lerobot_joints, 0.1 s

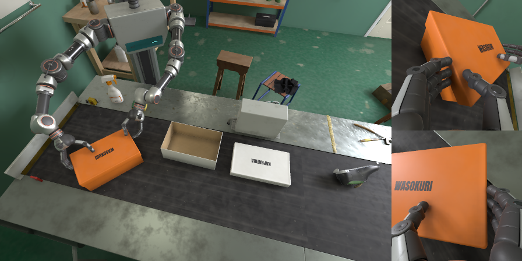R joints 81 55 -101 38 -39 49 -142, 767 -554 118, 60 31 -74, 31 -94 -15, 105, tips 0 -63 145, 23 61 147, 0 60 146, -23 60 146. L joints 77 -16 -87 35 -113 26 -40, 724 -289 114, 59 -61 -53, -33 -78 53, 19, tips 0 20 145, 23 -17 146, 0 -16 146, -23 -16 146. Torso joints 636. Base. Camera 1416 -199 1038, -51 23 -83, 41 91 0
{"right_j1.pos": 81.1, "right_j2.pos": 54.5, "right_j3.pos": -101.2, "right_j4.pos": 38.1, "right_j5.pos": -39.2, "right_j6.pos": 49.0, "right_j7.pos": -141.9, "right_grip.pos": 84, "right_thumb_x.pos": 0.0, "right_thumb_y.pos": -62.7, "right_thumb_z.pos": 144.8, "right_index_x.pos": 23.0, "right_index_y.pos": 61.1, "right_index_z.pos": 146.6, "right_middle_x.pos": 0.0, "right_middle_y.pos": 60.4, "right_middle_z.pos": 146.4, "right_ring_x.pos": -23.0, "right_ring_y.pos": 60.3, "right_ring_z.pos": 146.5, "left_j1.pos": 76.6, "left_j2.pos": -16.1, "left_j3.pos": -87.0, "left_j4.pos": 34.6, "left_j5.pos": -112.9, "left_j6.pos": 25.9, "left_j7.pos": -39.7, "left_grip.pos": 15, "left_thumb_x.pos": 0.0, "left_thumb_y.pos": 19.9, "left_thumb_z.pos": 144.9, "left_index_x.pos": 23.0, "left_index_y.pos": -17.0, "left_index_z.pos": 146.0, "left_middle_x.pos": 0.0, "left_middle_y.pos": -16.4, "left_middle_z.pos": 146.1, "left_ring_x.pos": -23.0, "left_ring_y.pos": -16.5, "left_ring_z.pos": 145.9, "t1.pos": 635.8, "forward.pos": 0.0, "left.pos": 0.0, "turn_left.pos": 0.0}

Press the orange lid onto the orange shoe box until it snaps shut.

{"right_j1.pos": 81.6, "right_j2.pos": 54.1, "right_j3.pos": -101.0, "right_j4.pos": 36.3, "right_j5.pos": -38.6, "right_j6.pos": 51.3, "right_j7.pos": -142.4, "right_grip.pos": 74, "right_thumb_x.pos": 0.0, "right_thumb_y.pos": -62.1, "right_thumb_z.pos": 144.5, "right_index_x.pos": 23.0, "right_index_y.pos": 60.6, "right_index_z.pos": 146.9, "right_middle_x.pos": 0.0, "right_middle_y.pos": 49.5, "right_middle_z.pos": 147.7, "right_ring_x.pos": -23.0, "right_ring_y.pos": 51.1, "right_ring_z.pos": 148.4, "left_j1.pos": 78.0, "left_j2.pos": -13.8, "left_j3.pos": -87.9, "left_j4.pos": 39.4, "left_j5.pos": -115.0, "left_j6.pos": 27.1, "left_j7.pos": -35.2, "left_grip.pos": 14, "left_thumb_x.pos": 0.0, "left_thumb_y.pos": 20.0, "left_thumb_z.pos": 144.4, "left_index_x.pos": 23.0, "left_index_y.pos": -17.9, "left_index_z.pos": 147.0, "left_middle_x.pos": 0.0, "left_middle_y.pos": -15.8, "left_middle_z.pos": 146.5, "left_ring_x.pos": -23.0, "left_ring_y.pos": -15.4, "left_ring_z.pos": 146.3, "t1.pos": 635.4, "forward.pos": 0.0, "left.pos": 0.0, "turn_left.pos": 0.0}
